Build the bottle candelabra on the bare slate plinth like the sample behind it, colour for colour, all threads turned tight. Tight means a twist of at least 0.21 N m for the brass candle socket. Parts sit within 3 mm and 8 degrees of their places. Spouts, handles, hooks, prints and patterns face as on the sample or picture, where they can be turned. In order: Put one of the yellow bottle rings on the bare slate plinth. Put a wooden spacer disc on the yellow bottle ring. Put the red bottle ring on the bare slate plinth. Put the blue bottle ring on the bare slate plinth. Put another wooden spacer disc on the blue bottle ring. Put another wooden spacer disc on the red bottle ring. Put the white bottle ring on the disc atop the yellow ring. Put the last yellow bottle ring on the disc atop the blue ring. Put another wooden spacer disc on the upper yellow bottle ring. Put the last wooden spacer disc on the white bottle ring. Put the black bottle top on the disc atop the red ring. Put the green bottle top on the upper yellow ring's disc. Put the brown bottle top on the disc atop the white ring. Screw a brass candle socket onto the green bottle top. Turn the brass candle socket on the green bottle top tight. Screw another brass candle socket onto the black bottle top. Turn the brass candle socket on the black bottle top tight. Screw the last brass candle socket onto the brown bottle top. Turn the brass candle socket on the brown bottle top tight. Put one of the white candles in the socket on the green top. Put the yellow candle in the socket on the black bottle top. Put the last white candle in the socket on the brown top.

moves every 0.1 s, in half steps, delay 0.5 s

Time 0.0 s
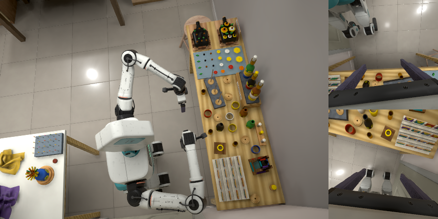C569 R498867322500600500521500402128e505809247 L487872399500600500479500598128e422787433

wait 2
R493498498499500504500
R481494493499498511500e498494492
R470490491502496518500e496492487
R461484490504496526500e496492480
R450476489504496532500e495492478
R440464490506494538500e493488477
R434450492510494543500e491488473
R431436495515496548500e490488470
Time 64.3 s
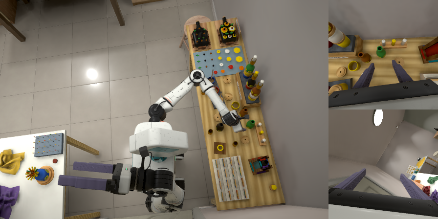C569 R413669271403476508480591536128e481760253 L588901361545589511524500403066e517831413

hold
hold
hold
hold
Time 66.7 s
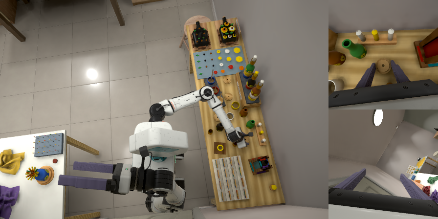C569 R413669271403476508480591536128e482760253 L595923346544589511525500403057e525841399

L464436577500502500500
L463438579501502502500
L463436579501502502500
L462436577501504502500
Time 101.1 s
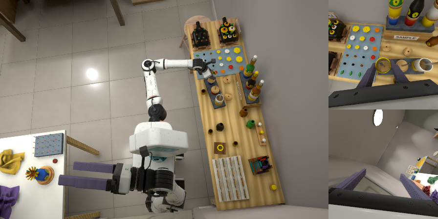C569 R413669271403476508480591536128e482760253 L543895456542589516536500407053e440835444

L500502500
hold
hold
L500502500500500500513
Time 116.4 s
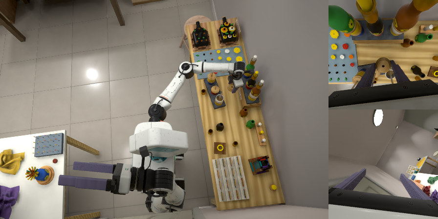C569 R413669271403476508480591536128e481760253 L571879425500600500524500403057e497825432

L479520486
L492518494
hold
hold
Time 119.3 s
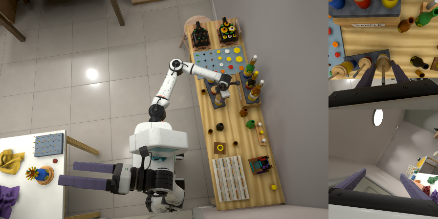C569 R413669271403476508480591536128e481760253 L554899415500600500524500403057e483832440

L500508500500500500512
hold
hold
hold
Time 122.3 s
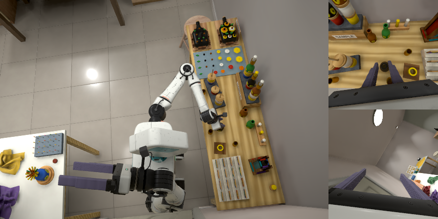C569 R413669271403476508480591536128e482760253 L554899369544589510524500403036e498833432

L501516502
L498532501
L498534501
L500528500
L500516500
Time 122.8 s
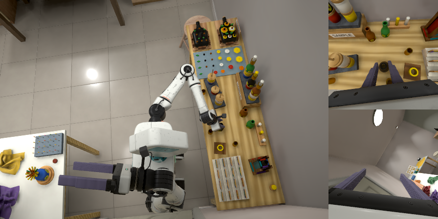C569 R413669271403476508480591536128e482760253 L554901369544589510524499403036e499834432

hold
hold
L500500500500500500464
hold
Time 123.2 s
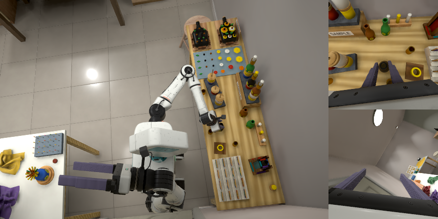C569 R413669271403476508480591536128e482760253 L554907369544589511524500403036e499837431

hold
hold
hold
hold
L500496500
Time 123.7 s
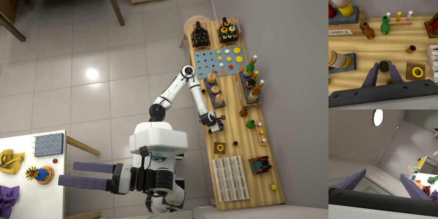C569 R413669271403476508480591536128e482760253 L554908369544589511524500403036e499837431

L501478502
L501454504
L498434520500498500500e482468514
L498420539500496500500e463462522
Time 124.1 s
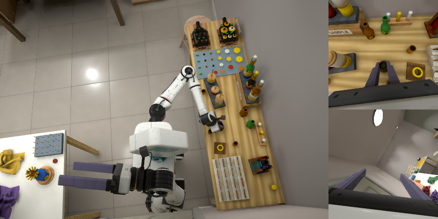C569 R413669271403476508480591536128e482760253 L554908369544589511524500403025e499837431

L496412552500496500500
L495412556500496500500
L494412561502494499500
L496414560502494499500
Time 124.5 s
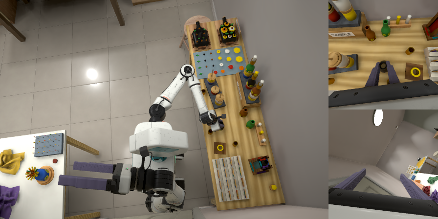C569 R413669271403476508480591536128e482760253 L554900371544589511525500403025e497833433

L496414560500494500500
L496412560501492502500
L495414563502492499500
L496418566502494499500
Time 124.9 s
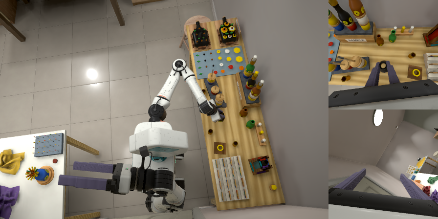C569 R413669271403476508480591536128e482760253 L553880383544589513528500404025e485827439

L495428575500494500500
L494440584500492500500
L493458595502492499500
L493478601502494499500
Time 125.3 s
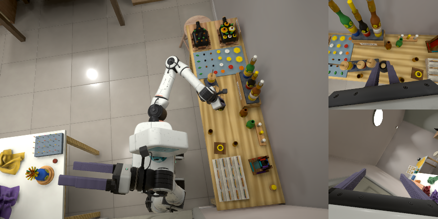C569 R413669271403476508480591536128e482760253 L552861396543589515532500405025e478824441

L491504597502494499500
L493528588
L496554566502496499500
L497574543500496500500
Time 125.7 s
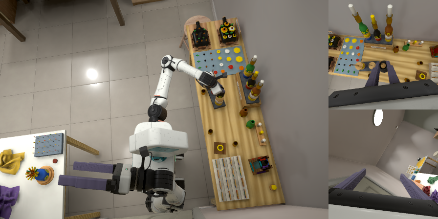C569 R413669271403476508480591536128e482760253 L551849411542589516536500407025e473824443

L498568520500496500500
L498550507
L500526500
hold
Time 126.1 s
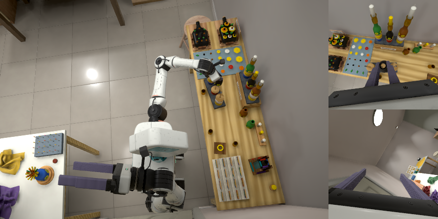C569 R413669271403476508480591536128e482760253 L549854433541589518540500408025e460829445

hold
hold
L499516498
L497538499
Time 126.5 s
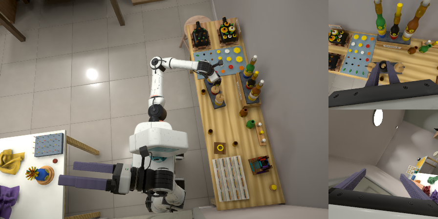C569 R413669271403476508480591536128e482760253 L549865436541589519542500409025e455831445

L497564499e479510500
Re498500501 L500580500e479514499
L500580500
L499568498
L497550499
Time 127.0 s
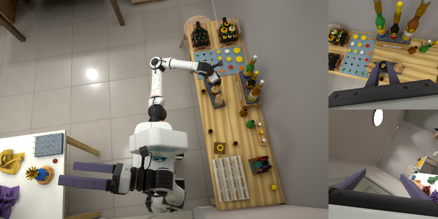C569 R413669271403476508480591536128e482760253 L549866435541589519542500409025e454831445

L500528500
L500518500
L500514500
L500508500
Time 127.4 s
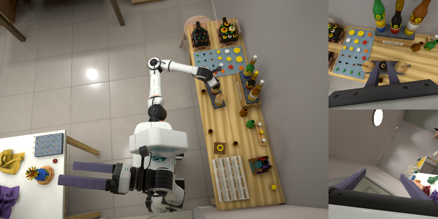C569 R413669271403476508480591536128e482760253 L549884435541589519542500409025e450833445

hold
hold
L500500500500500500513
hold
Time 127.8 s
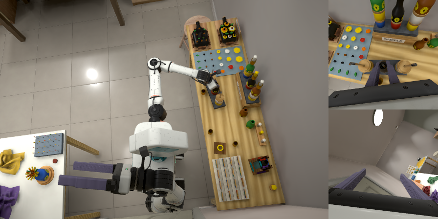C569 R413669271403476508480591536128e482760253 L549890435541589519542500409025e449833445

hold
hold
L500496500
L500480500
L501458497500502500500
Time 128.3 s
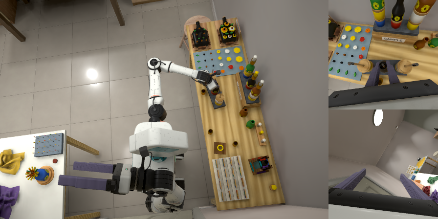C569 R413669271403476508480591536128e482760253 L549891435541589519542500409026e449833445

L509434489500504500500
L519418479500508500500
L534428464500510500500
L550446448500510500500
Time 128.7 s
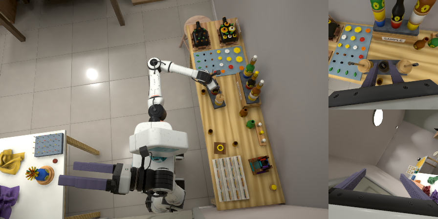C569 R413669271403476508480591536128e482760253 L549890435541589519542500409038e449833445

L563470434500512500500
L568490425500514500500
L570504423500514500500e580480482
L570512425499514498500e575482480
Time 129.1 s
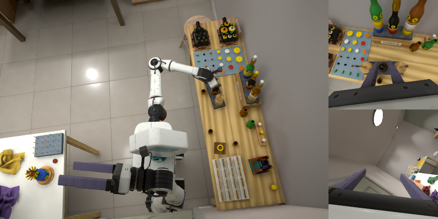C569 R413669271403476508480591536128e482760253 L552875432542589517538500407038e456832445

L570520425499516498500e576486474
L566532426500516500500
L565540429499516498500
L562546432499516498500
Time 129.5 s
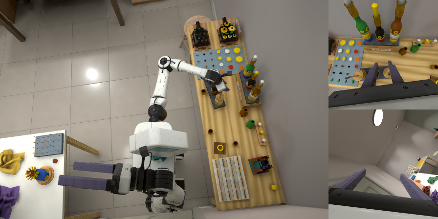C569 R413669271403476508480591536128e482760253 L565870417543589513529500404038e474828443

L561550434499514498500
L559554435499514498500
L559554435499514498500
L559554437500512500500
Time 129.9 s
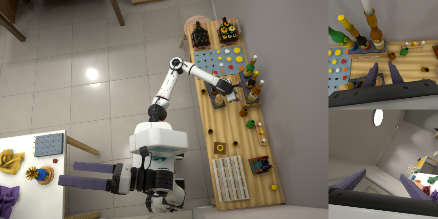C569 R413669271403476508480591536128e482760253 L580876401544589508517500402038e490826436

L556550440500510500500
L550546446501510497500
L534538464
L517530482499502498500
